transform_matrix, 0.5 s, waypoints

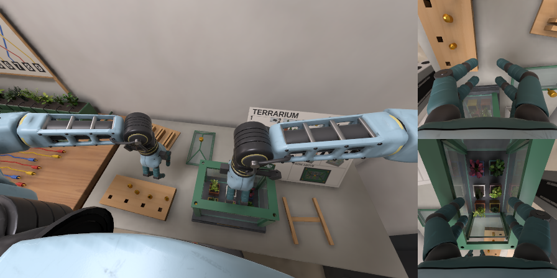R 300 -17 182, 0 0 -100, -99 -11 0, 72, tips 19 -46 132, 19 43 132, -19 43 132, -19 -46 132. L 322 259 119, 0 0 -100, 100 1 0, 30, tips 19 23 131, 19 -23 131, -19 -24 131, -19 23 131. Base. Head 15 53. Camera 125 20 635, 58 15 -80, 26 -97 0
right matrix: 0.111 -0.994 0.000 0.300 -0.994 -0.111 0.000 -0.017 0.000 0.000 -1.000 0.182; gripper: 0.072; thumb: 0.019 -0.046 0.132; index: 0.019 0.043 0.132; middle: -0.019 0.043 0.132; ring: -0.019 -0.046 0.132
left matrix: -0.010 1.000 0.001 0.322 1.000 0.010 -0.002 0.259 -0.002 0.001 -1.000 0.119; gripper: 0.030; thumb: 0.019 0.023 0.131; index: 0.019 -0.023 0.131; middle: -0.019 -0.024 0.131; ring: -0.019 0.023 0.131
base: 0.000 0.000 0.000
head: 0.259 0.925

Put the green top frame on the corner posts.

right matrix: 0.110 -0.994 -0.003 0.300 -0.994 -0.110 -0.002 -0.016 0.002 0.003 -1.000 0.164; gripper: 0.112; thumb: 0.020 -0.082 0.120; index: 0.019 0.092 0.112; middle: -0.019 0.092 0.112; ring: -0.019 -0.092 0.112
left matrix: -0.010 1.000 0.002 0.322 1.000 0.010 -0.002 0.259 -0.002 0.002 -1.000 0.119; thumb: 0.019 0.024 0.131; middle: -0.019 -0.023 0.131; ring: -0.019 0.023 0.132
